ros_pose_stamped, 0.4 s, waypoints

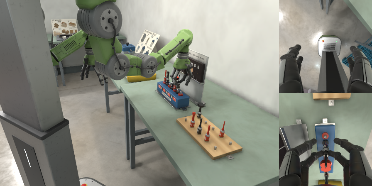R 566 -334 142, 0 0 -100, -78 62 0, 45, tips 18 -31 147, 18 30 147, -18 13 142, -18 -12 142. L 307 83 167, 0 0 -100, 0 -100 0, 126, tips 18 74 147, 18 -74 147, -18 -74 147, -18 74 147. Base. Camera -438 -663 588, 77 46 -44, 52 -86 0
right_pose: {position: {x: 0.5658, y: -0.3337, z: 0.1422}, orientation: {x: 0.435, y: -0.901, z: 0.000, w: 0.001}}
right_gripper: {position: 0.0449}
right_thumb: {thumb_x: 0.0184, thumb_y: -0.0307, thumb_z: 0.1465}
right_index: {index_x: 0.0184, index_y: 0.0301, index_z: 0.1467}
right_middle: {middle_x: -0.0184, middle_y: 0.0134, middle_z: 0.1422}
right_ring: {ring_x: -0.0184, ring_y: -0.0119, ring_z: 0.1423}
left_pose: {position: {x: 0.3067, y: 0.0832, z: 0.1672}, orientation: {x: -1.000, y: 0.000, z: 0.001, w: 0.001}}
left_gripper: {position: 0.1261}
left_thumb: {thumb_x: 0.0184, thumb_y: 0.0740, thumb_z: 0.1466}
left_index: {index_x: 0.0184, index_y: -0.0741, index_z: 0.1465}
left_middle: {middle_x: -0.0184, middle_y: -0.0741, middle_z: 0.1465}
left_ring: {ring_x: -0.0184, ring_y: 0.0741, ring_z: 0.1465}
base: {forward: 0.0000, left: 0.0000, turn_left: 0.000}

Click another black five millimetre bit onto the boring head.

right_pose: {position: {x: 0.5667, y: -0.3341, z: 0.1281}, orientation: {x: 0.434, y: -0.901, z: 0.000, w: 0.000}}
right_index: {index_x: 0.0184, index_y: 0.0304, index_z: 0.1468}
right_middle: {middle_x: -0.0184, middle_y: -0.0005, middle_z: 0.1354}
right_ring: {ring_x: -0.0184, ring_y: 0.0021, ring_z: 0.1354}
left_pose: {position: {x: 0.3070, y: 0.0831, z: 0.1672}, orientation: {x: -1.000, y: 0.000, z: 0.001, w: 0.000}}
